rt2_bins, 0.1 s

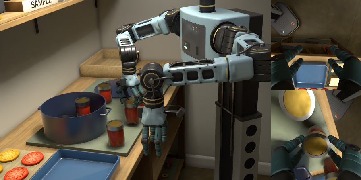R 353 -136 130, 1 0 -100, -49 87 0, 52, tips 19 -34 131, 19 35 131, -19 36 131, -19 -34 131. L 453 386 209, 0 0 -100, 58 81 0, 64, tips 19 40 131, 19 -40 131, -19 -40 131, -19 40 131. Base. Camera 812 1292 777, -30 -88 -37, -94 34 -6

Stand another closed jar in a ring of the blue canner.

0 134 128 148 128 128 136 170 128 128 128 128 128 128 128 128 128 128 128 128 128 128 128 128 128 128 110 128 128 128 128 128 128 128 128 128 128 128 128 128 128 128
